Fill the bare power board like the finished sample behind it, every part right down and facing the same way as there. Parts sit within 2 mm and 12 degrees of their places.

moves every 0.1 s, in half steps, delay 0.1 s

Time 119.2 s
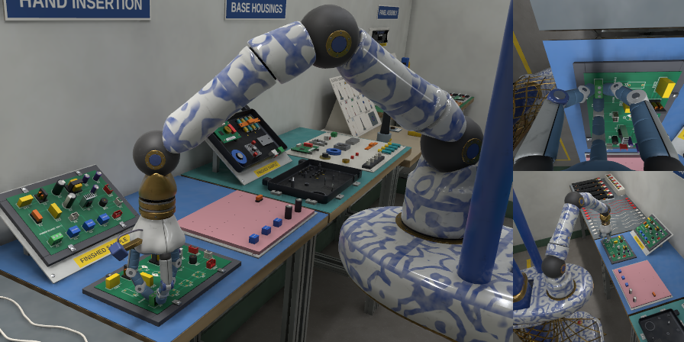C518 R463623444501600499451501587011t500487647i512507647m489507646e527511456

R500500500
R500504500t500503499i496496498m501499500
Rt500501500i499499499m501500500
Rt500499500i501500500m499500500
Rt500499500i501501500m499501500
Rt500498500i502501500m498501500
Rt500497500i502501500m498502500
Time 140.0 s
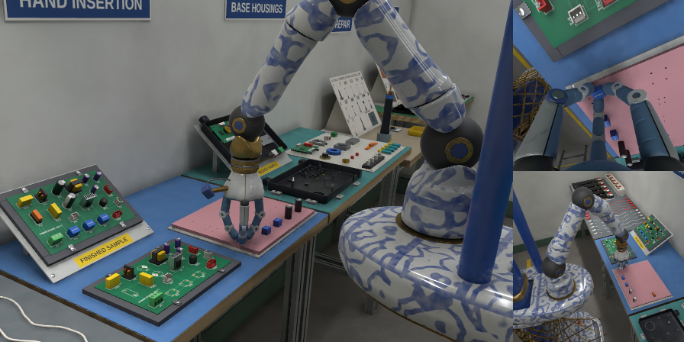C518 R496622506501600499491501600016t500484647i513507647m485509647e539492489

Ri497498497
hold
R500498500
R500494500
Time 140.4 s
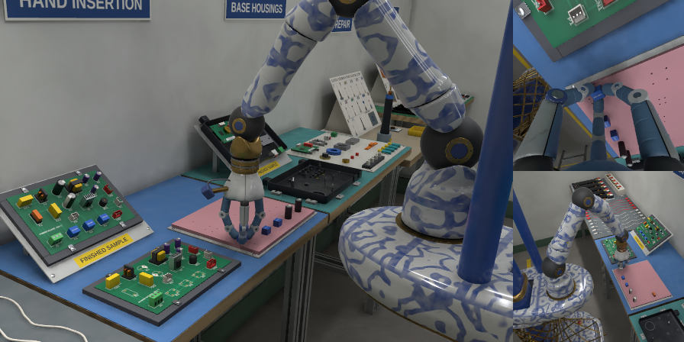C518 R496622506501600499491501600015t500484647i513507646m486508647e539492489

R500486500
R498474494500492500500
R493466486500482500500
R485474471500466500500
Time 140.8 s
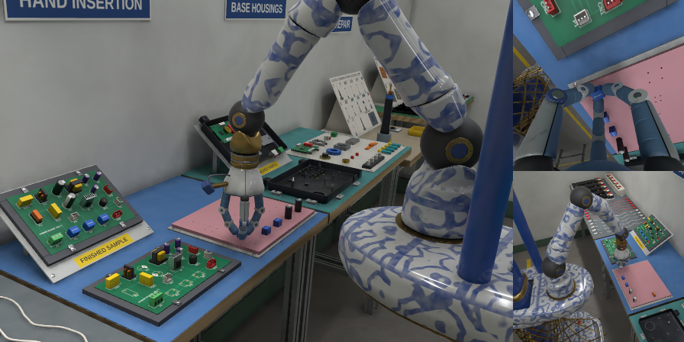C518 R496617505501600499485501599015t500484647i513507646m486508647e542490488

R476490459500452500500
R470498447500438500500
R467500439500430500500
R465500435498426500500
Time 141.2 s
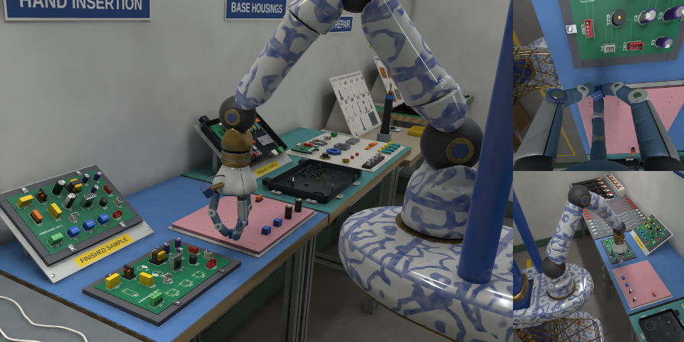C518 R490616494501600500445501584015t500484647i513507646m486508647e541490485

R465500435498426500500t500504498i497499499m504496497
R465498437498426500500
R465498437500426502500
R467504439500428502500
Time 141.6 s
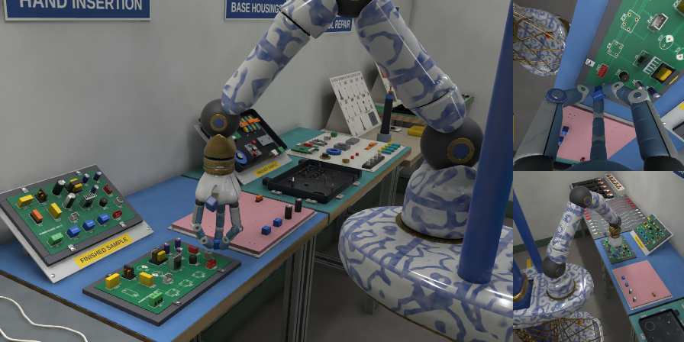C518 R483616481501600499410501543015t500485647i513508646m486508646e538493484

R467508441498432500500
R474514453498446500500
R483520467500462500500
R491520480500478502500
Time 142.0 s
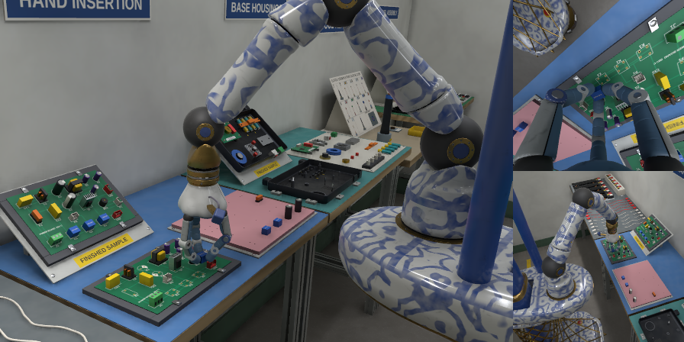C518 R478619471501600499400501504015t500485647i512508646m486508646e533497482

R496516492
R500508500500498500500
hold
hold
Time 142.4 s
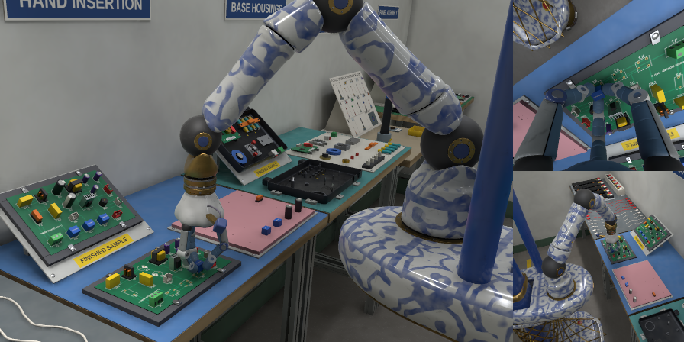C518 R477621470501600499400501500015t500485647i512508646m486508646e531499482

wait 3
R500502500i498499499
R502506500500498500500
R502510500
R500510500
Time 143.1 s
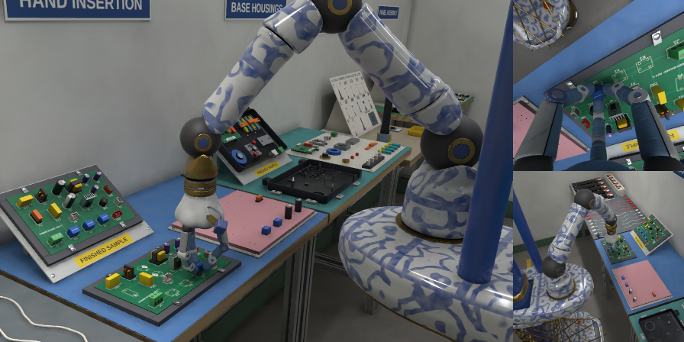C518 R477622469501600499400501499015t500485647i513508646m486508646e531499482

hold
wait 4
R500498500
R500494500
hold
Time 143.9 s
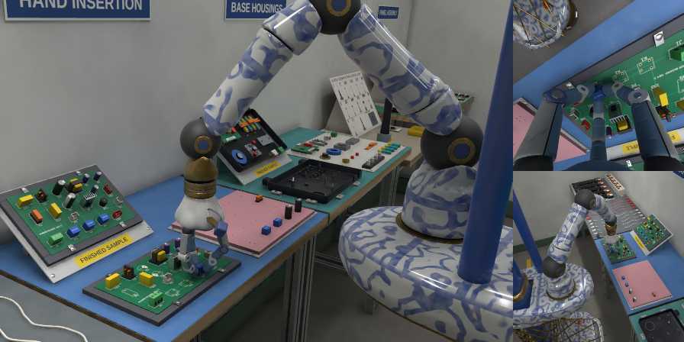C518 R477622469501600499400501499015t500485646i512508646m486508646e531499482

R500498500
R500504500
R500508500
hold
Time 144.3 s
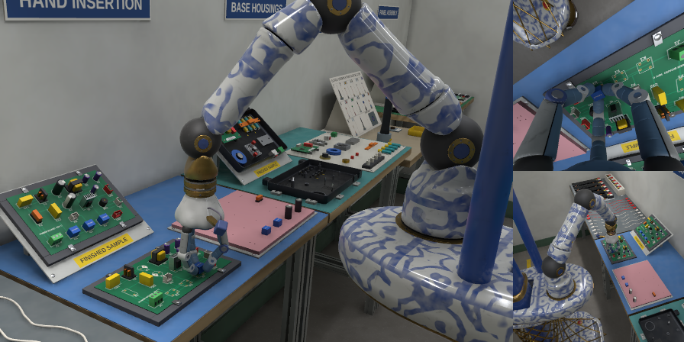C518 R477622469501600499400501499015t500485646i512508646m486508646e531500482

hold
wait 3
R500498500
R500494500
hold
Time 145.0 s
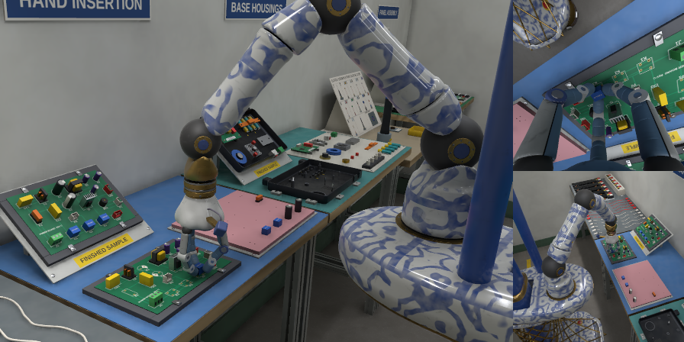C518 R477622469501600499400501499015t500485646i512508646m486508646e531499482

R500498500
R500504500
R500508500i499498500
hold
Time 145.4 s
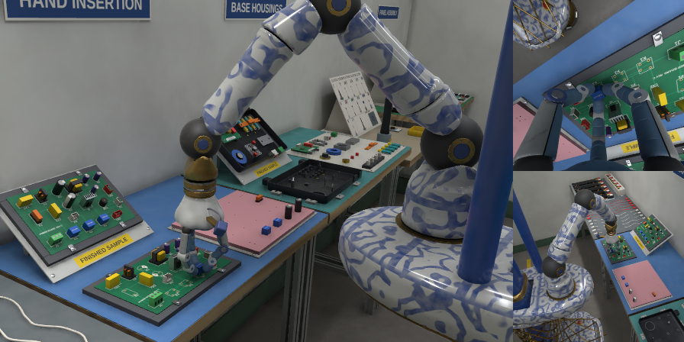C518 R477623469501600499400501499015t500485646i513508646m486508646e530500482

hold
hold
R500502500
R500504500t500503499i498499499m503497499
Rt500501500i499500500m501499500
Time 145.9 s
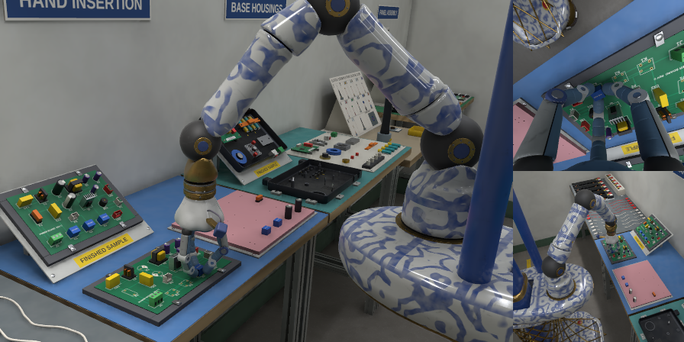C518 R477623469501600499400501499015t500485646i513507647m486508646e530500482

Rt500499500i501500500m499500500
Rt500499500i502501500m499501500
Rt500498500i502501500m498501500
Rt500498500i502501500
hold
Rt500499500i502501500
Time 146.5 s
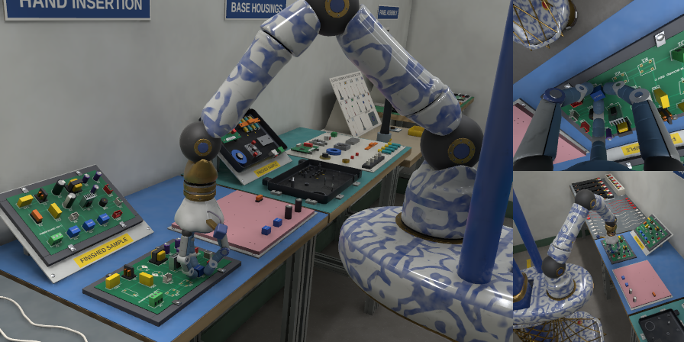C518 R477624469501600499400501499022t500481647i516509647m483510647e530500482

Rt500499500
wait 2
R500488500
R500474502500502500500
R507460512500508500500
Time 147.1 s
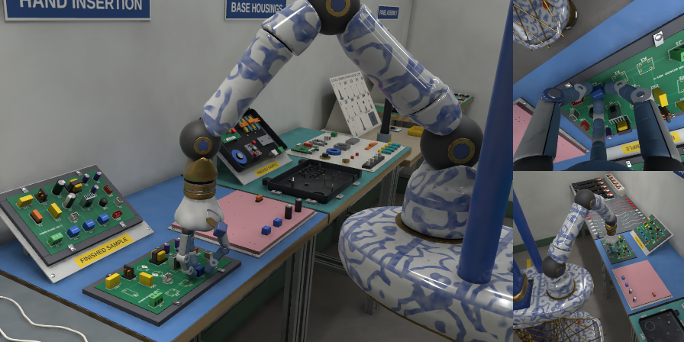C518 R477621469501600499400501499023t500481647i517509647m483510647e531499482

R517452525500514500500t500499500
R534466549500528500500
R549486572500542500500
R562498593500556500500
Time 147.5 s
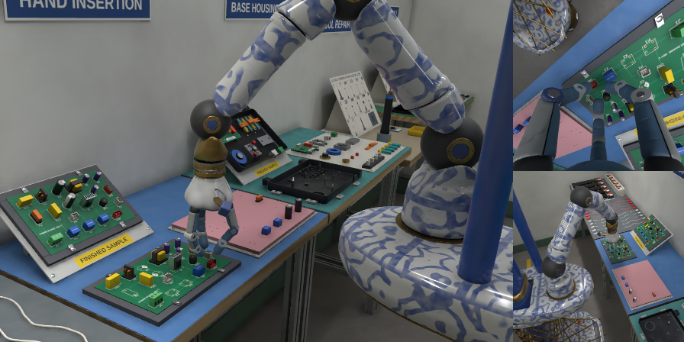C518 R483614479500600499402501519023t500480647i517509647m483510647e539492485

R571500605500562500500
R573500607500564498500
R573500609500564498500
R571502605500564498500
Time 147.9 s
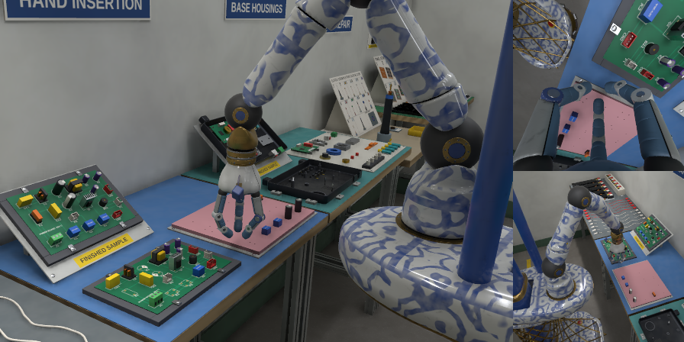C518 R498614502500600499420501561023t500480647i517509647m483510647e547487492

R568506599500560500500
R553512580502548500500
R538520556502534498500
R521520531500518498500
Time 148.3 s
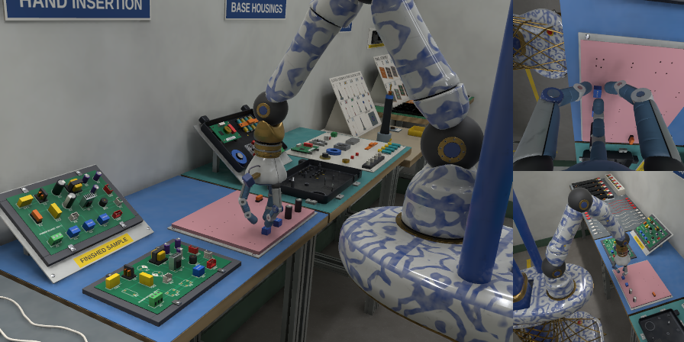C518 R509617519500600499447501585023t500480647i517509647m483510647e550486499

R507514514500506500500
hold
R500502498
hold
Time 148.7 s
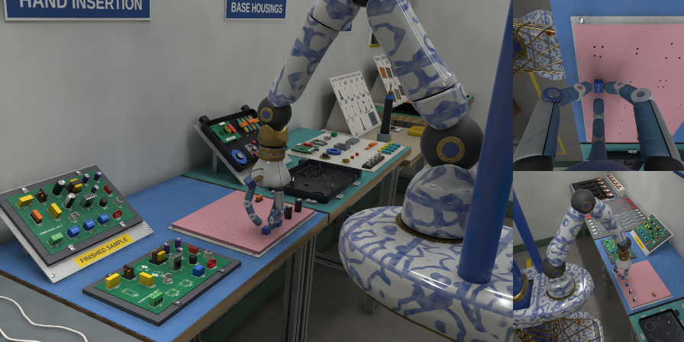C518 R510619521500600499450501586023t500480647i517509647m483510647e549487500

hold
R500510500
R500520500t500503500i497499500m503498500
R500520500t500506500i495497500m504497500
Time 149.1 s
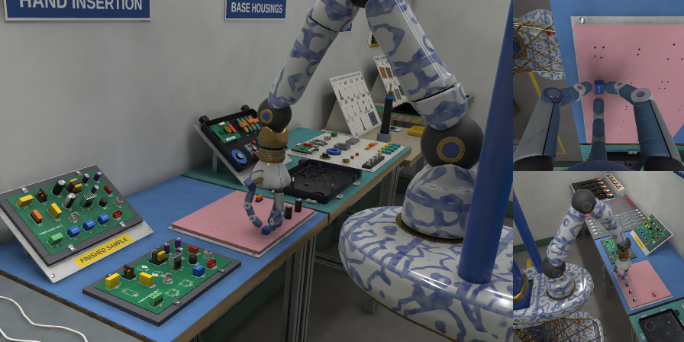C518 R510621520500600499449501586022t500480647i516509647m484510647e547488501

R500514500m505497500
Rm505497500
Rt500503499i497498498m502499499
Rt500504498i494496497m504498498
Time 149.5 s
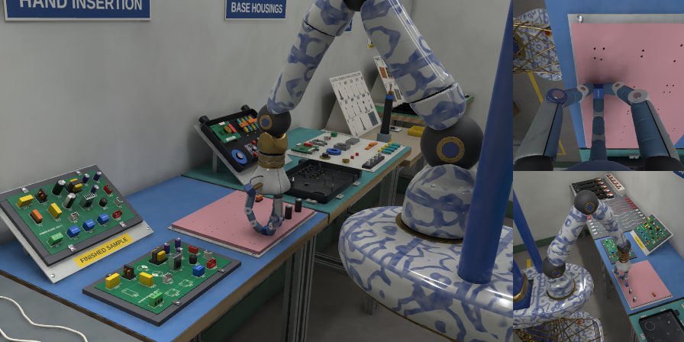C518 R510623520500600499449501586015t500484647i513508647m487507647e546489501

hold
Rm504498498
Ri495496497
hold
R500494500
R500484498
R493468488
R485458477
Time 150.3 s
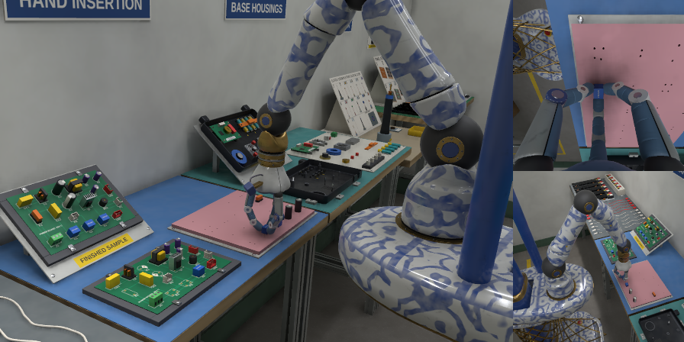C518 R510621520500600499449501586015t500484647i513508647m487507647e548488500

R470470455
R457488434
R444498414
R438500405
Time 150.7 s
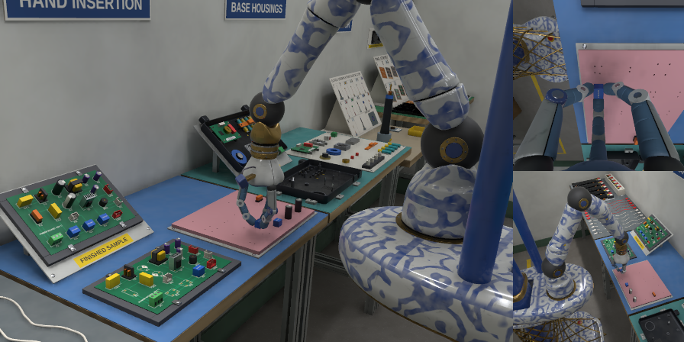C518 R503616509500600499449501586015t500484647i513508647m487507647e547487492

R436500401
R436500401
R436500401
R436500401i496495498
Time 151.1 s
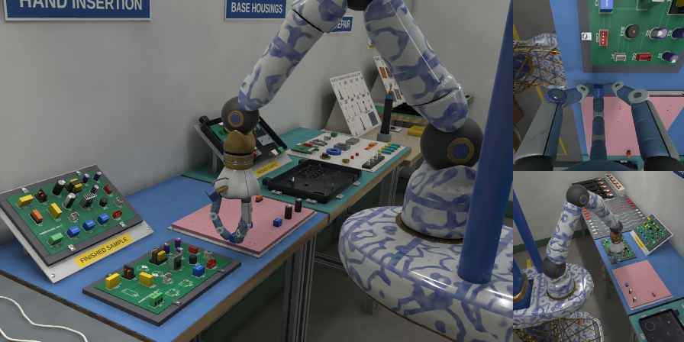C518 R490616488501600499449501586015t500484647i513508647m487507647e540491481

R436500399500502500500
R436500401
R438502405
R442506410
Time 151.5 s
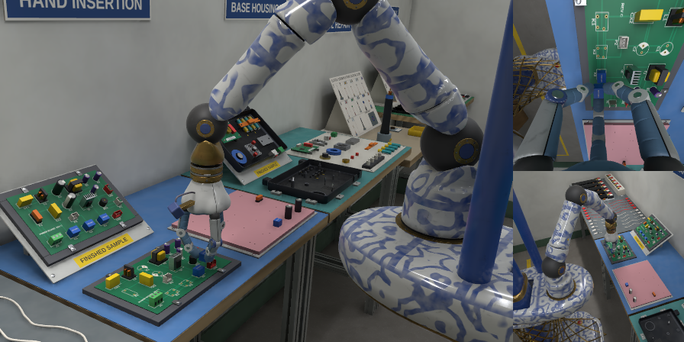C518 R477616467502600500450501587015t500484647i514508647m488507647e534498470

R455514428
R468522449
R483520473
R493514488
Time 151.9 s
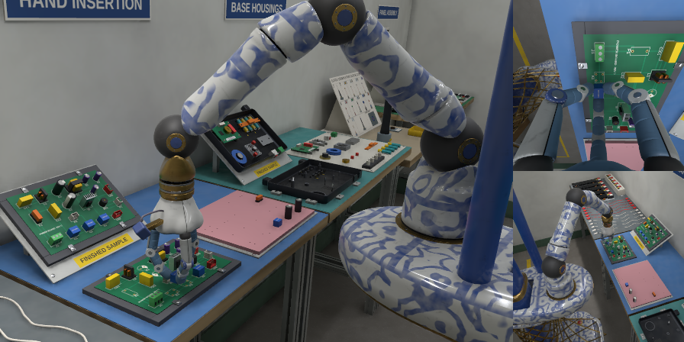C518 R468619453502600500450501587015t500484647i514508647m488507647e529505464

R498506498
hold
hold
Ri495496497m502498498
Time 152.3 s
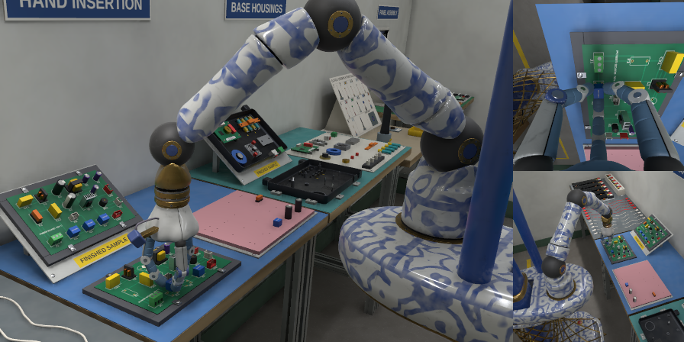C518 R468621452501600499450501587015t500484647i514508647m488507647e528505464

hold
hold
hold
hold
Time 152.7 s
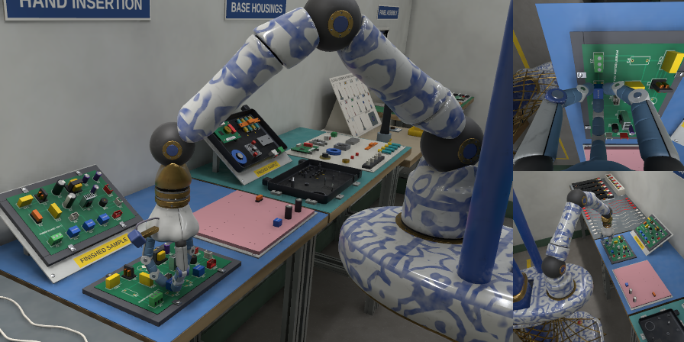C518 R468621452501600499450501587015t500484647i514508647m487507646e528505464

R500502500500502500500
R500506500
R500508500
R500508500
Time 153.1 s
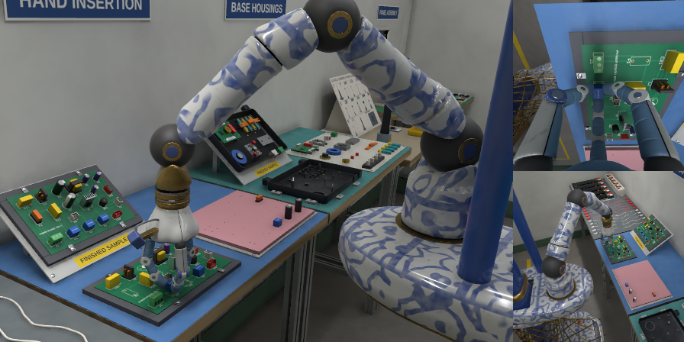C518 R468622452501600499451501587015t500484647i514508647m487507646e528506464

hold
hold
hold
R502502502
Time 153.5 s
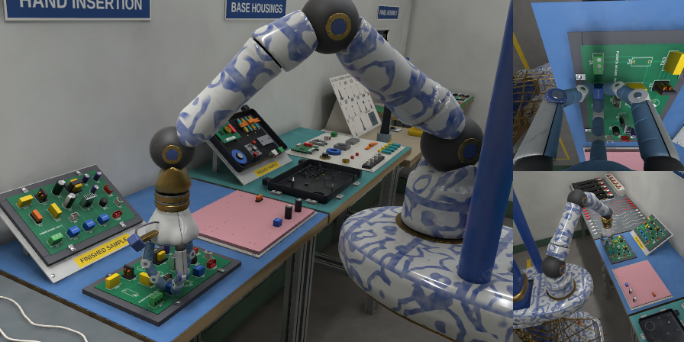C518 R468622452501600499451501587015t500484647i514508647m487507646e528506464

R502504502i497497498m502499499
R500504500t500501500i499499500m501500500
Rt500499500i501500500m499500500
Rt500498500i501500500m499500500
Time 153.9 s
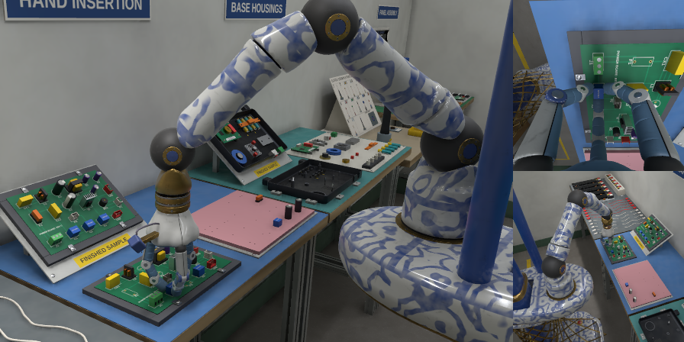C518 R468623452501600499451501587016t500483647i514508647m487508646e527507464

Rt500498500i502501500m498501500
Rt500497500i502501500m497501500
Rm498501500
hold
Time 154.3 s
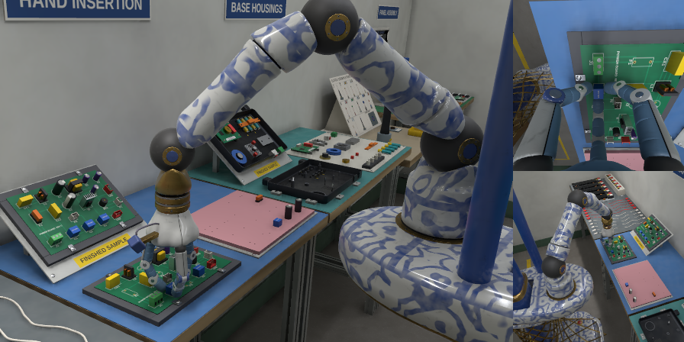C518 R468623452501600499451501587022t500480647i517510647m484508646e527507464

Rt500500499m499501500
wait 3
R500488500
R500474502500502500500
R507460512500508500500
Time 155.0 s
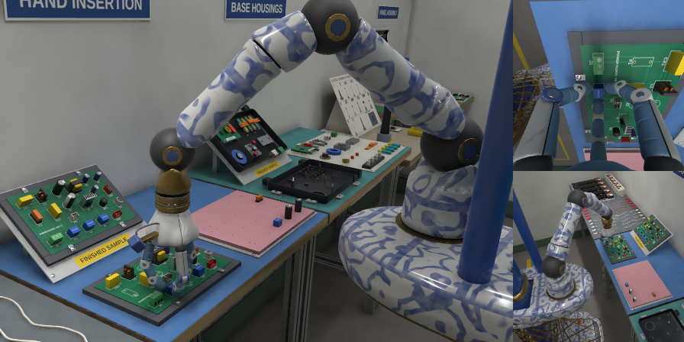C518 R468622452501600499451501587023t500480646i517510647m483509646e528505464

R517456527500516500500t500499500i502501499m498501500
R532468555500528500500
R549486580500542500500
R562498599500556500500
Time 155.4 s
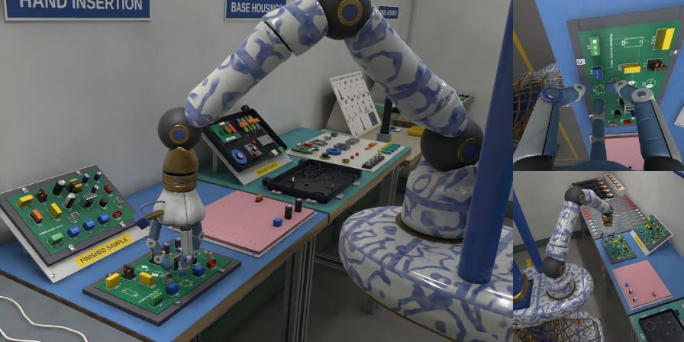C518 R472614460501600499465501594025t500479646i518510646m482510646e534497468

R571500611500562500500
R573500617500566498500
R575500619500566498500
R575500619502566498500
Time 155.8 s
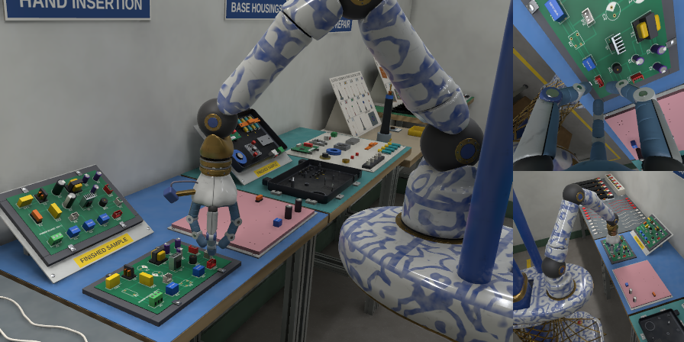C518 R487614484500600498511502599026t500479646i519511646m482510646e541490477

R575500617502566498500
R573500617500566498500
R573500617500564498500
R571500615502562498500
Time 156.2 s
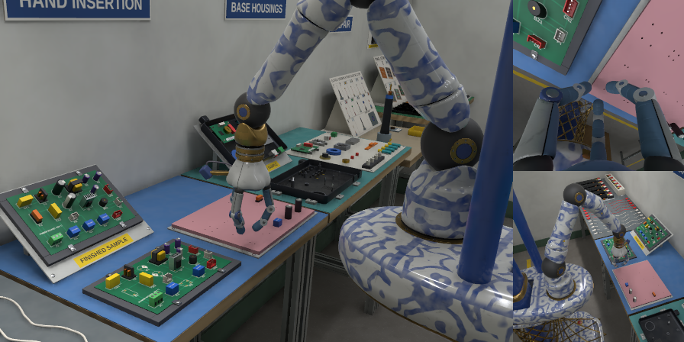C518 R502615509500600498556501583026t500479646i519511646m482510646e546487486

R567504605502558498500
R554514584502548500500
R539522560502534500500
R520520535502518498500
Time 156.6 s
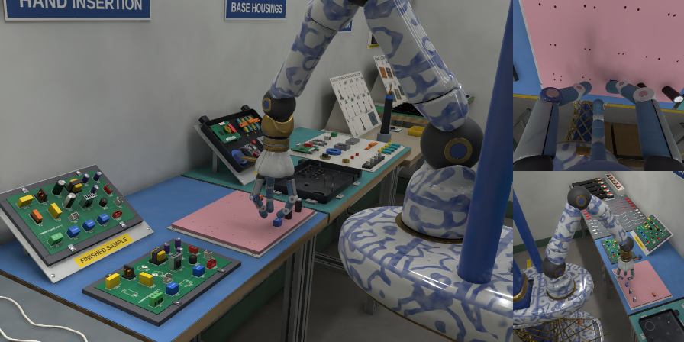C518 R515617530500600498583501555026t500479646i519511646m482510646e545488495

R507512516502508498500
R500506504
hold
hold
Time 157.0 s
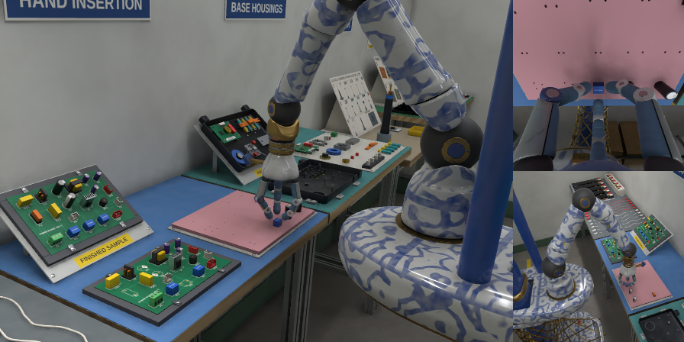C518 R516619533501600499587500550026t500479646i519511646m482510646e544489496

hold
R502510498
R502520500t500502500i498499500m502499500
R500520500t500504500i496498500m504498500
R500514500t500504500
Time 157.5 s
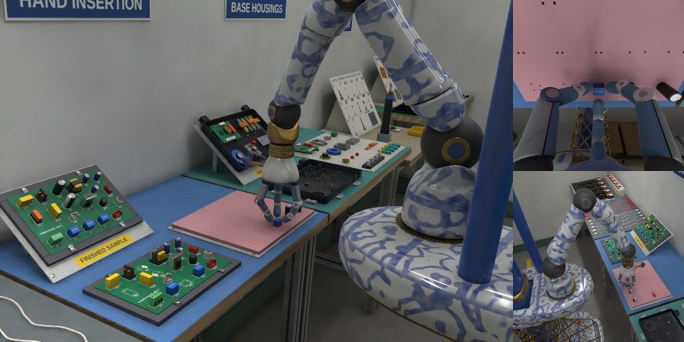C518 R517622533501600499587500550024t500480646i518510646m482510646e542491497

Rt500504500i496498500m504498500
R500502500i499499500m504498500
Rt500502499i497498499m503499499
Rt500503499i496498498m504498498
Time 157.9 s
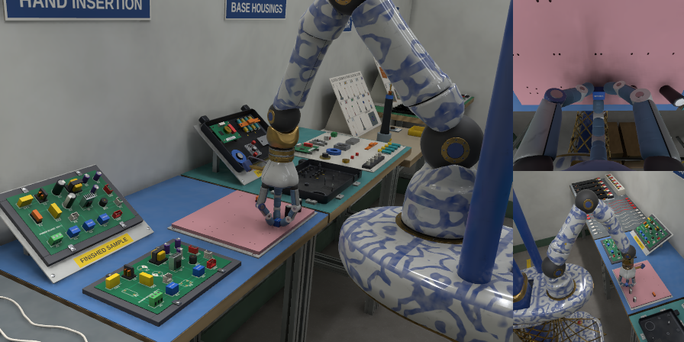C518 R516623533501600499587500550019t500483647i516509647m485508647e542491497

hold
Rt500502499m503498498
hold
R500494500
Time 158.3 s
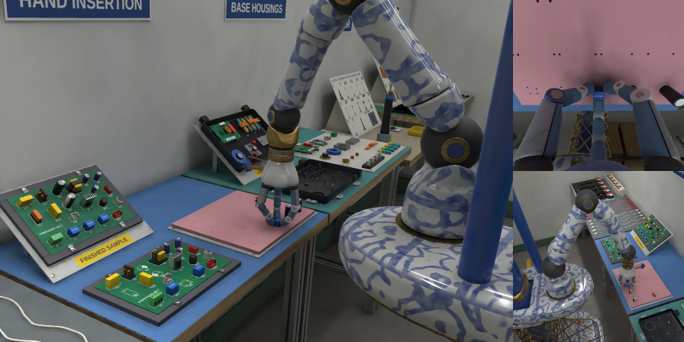C518 R516623533501600499587500550018t500483647i515509646m485508646e542491497

R500484498
R493470488
R485460477
R470460453
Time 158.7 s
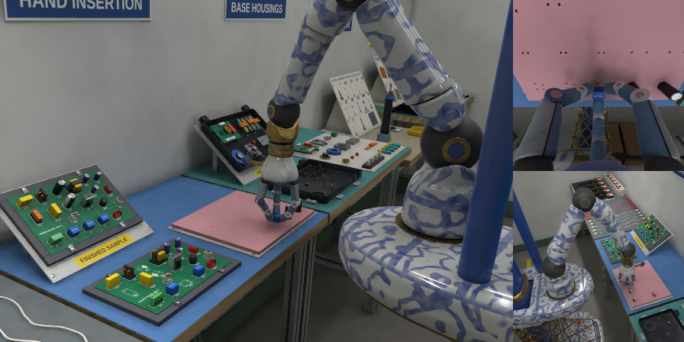C518 R515617530501600499587500550018t500483647i515509646m485508646e545489493

R455470432
R442482410
R436494399
R433500395
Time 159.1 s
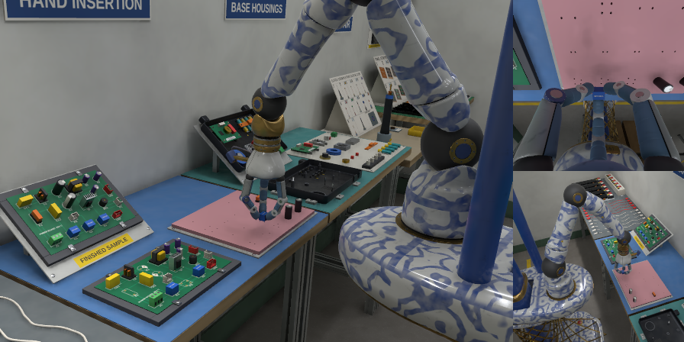C518 R504613513501600500587499550018t500483647i515509646m485508646e545487482

R431500395
R431500397498500502500
R431500395
R433500395
